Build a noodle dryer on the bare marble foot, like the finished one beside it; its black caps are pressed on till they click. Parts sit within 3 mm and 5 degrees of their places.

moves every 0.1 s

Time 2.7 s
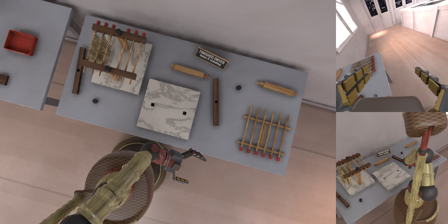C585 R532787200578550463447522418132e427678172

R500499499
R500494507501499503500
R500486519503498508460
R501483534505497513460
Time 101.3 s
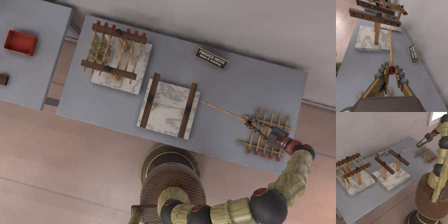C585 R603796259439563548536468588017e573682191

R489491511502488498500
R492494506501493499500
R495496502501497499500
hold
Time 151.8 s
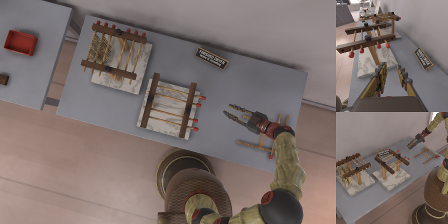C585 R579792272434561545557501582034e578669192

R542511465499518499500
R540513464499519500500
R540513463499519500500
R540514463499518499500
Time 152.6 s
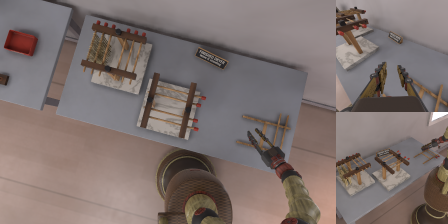C585 R612804242466561572591501542034e589669172

R538518462499518500500
R538519462499519500500
R538520462499519500500
R537520462499519499500
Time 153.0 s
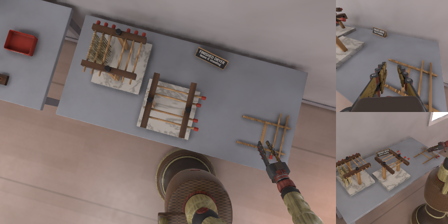C585 R628812227486561578599502517034e596673163

R536521462499519499500
R536523463499519499500
R535526464499519499500
R532528467500518499500
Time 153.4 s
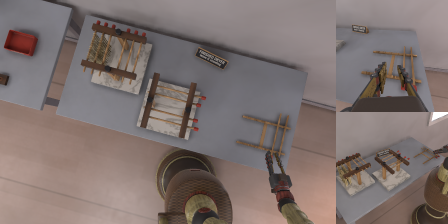C585 R643822212507561579600501490034e604679155

R527529471500517500500
R519525479499514500500
R511517488499509500500
R504508495499505499500
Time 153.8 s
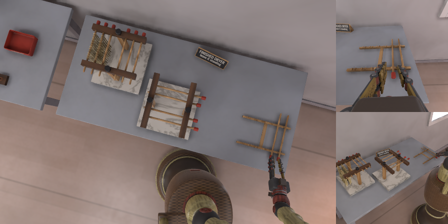C585 R650832205519561577597502474034e610687151

hold
hold
hold
R501505502
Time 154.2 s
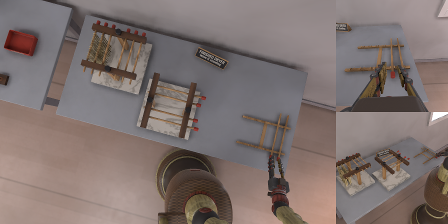C585 R650832205521562576596501473034e610688151

R502511504500499500500
R502517505
R502517504
R501517502500500500500
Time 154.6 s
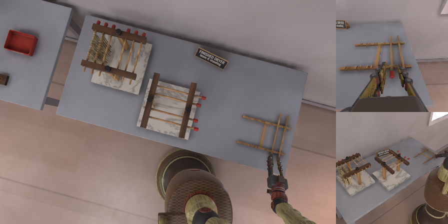C585 R651839207520562576597501474034e615693153

R499515500
R499514499
R499511499
R499508499
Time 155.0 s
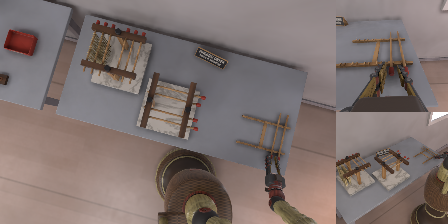C585 R652845207520562576597501474034e618699153

R499505499
hold
hold
R499498500500500500475
hold
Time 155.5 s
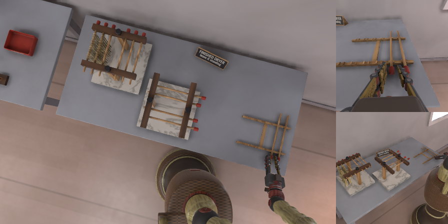C585 R651847207520562576597501474034e619700153

hold
hold
hold
hold
